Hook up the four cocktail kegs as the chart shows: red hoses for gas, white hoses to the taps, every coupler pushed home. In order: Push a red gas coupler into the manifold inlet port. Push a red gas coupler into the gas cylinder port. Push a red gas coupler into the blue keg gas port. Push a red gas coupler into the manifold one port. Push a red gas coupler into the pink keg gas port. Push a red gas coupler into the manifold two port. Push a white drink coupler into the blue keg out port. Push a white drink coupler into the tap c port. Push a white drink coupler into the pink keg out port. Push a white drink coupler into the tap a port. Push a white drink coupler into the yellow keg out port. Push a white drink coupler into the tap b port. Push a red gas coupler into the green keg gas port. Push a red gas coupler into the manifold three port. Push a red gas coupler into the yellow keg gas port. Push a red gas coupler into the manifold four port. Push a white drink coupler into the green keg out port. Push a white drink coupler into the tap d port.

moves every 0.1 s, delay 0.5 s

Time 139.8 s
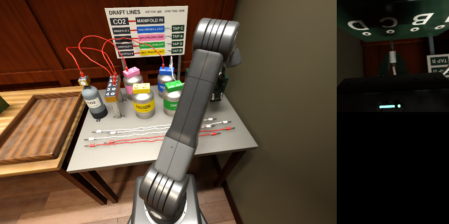C545 R565610466488550586401500486015e525536346 E498545

R499503498502500501500
R499504497503500500500
R499505497505500500500
hold
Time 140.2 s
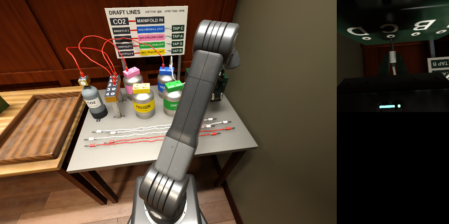C545 R565614467488550586401500486015e526538348 E498545

hold
R499498499501500500500
hold
hold
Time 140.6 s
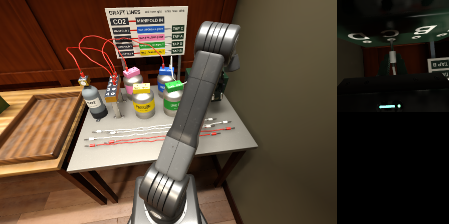C545 R565616467487547588401500486015e528539348 E498545

hold
hold
hold
R499500499
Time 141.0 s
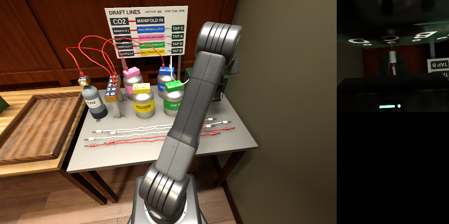C545 R565617466487544589401500486015e528539348 E498545

R499506499
R499513499
R499517500
R499517500
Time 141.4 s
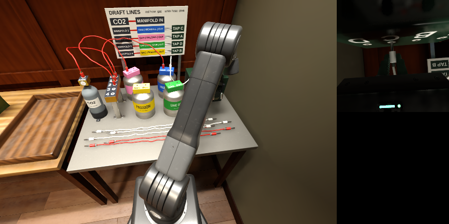C545 R565617466487544589401500486015e528539348 E498545

R499519500
R499518500
hold
R499513500
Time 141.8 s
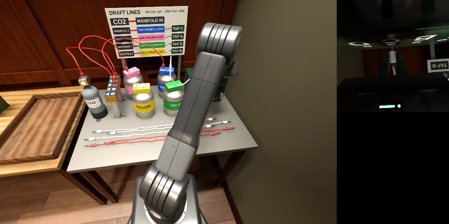C545 R565619467487544589401500486015e530540349 E498545

hold
hold
R499508500
R499503500
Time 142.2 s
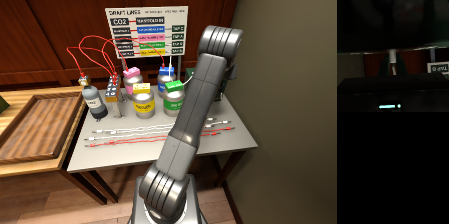C545 R566622467487542590401500486015e531542351 E498545

R499500500
R499499500
R499498499
hold
hold
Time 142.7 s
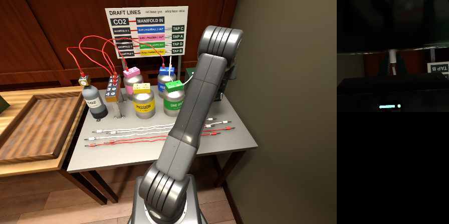C545 R565622467487543589401500486015e531541350 E498545

R499498499500500500511
hold
hold
hold
hold
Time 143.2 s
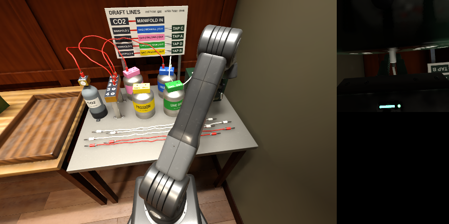C545 R565622466487544589401500486015e530541350 E498545

hold
hold
R499500499
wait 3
R500495490
R501490480
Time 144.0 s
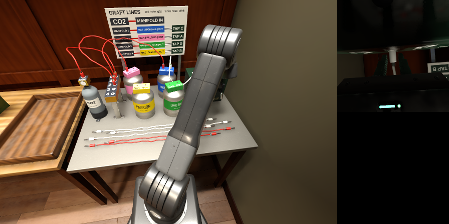C545 R565622466487544589401500486026e530541350 E498545

R498485467499501500500
R493484458498501501500
R486487457494504505500
R479494460490507509500
R471499464487508510500
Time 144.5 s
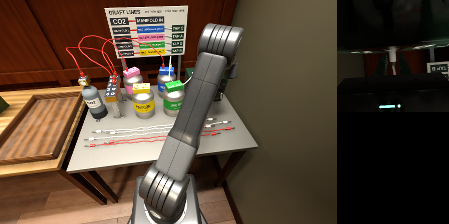C545 R566620462487544589401500486026e530538346 E498545

R467502465486509510497
R463504467487509510500
R461506468487509511500
R459507468487508511500
